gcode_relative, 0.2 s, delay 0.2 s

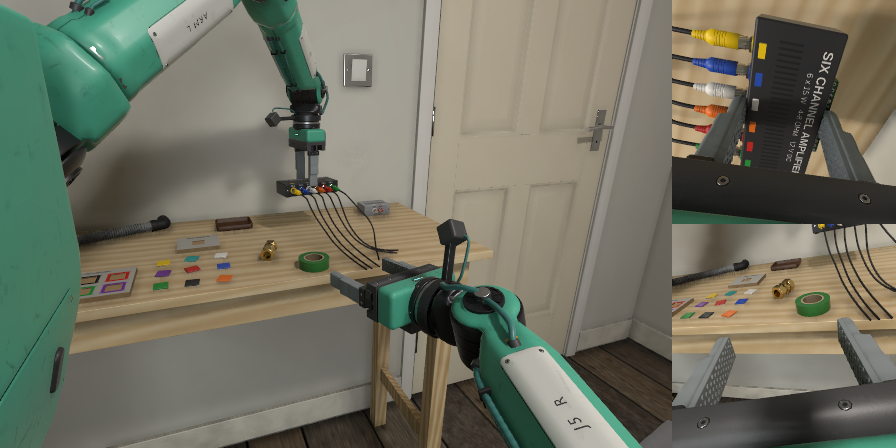R 464 282 79, -26 96 -7, 97 26 -1, 85. L 500 726 132, -1 -1 -100, -17 99 0, 60. Camera 246 -203 324, 32 90 -31, 94 -33 0

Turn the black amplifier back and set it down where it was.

T1 G91 G1 X-0.1 Y0.1 Z0.0
T2 G91 G1 X3.2 Y25.6 Z-22.9 A-0.1 B-0.3 C-8.3 S49.5
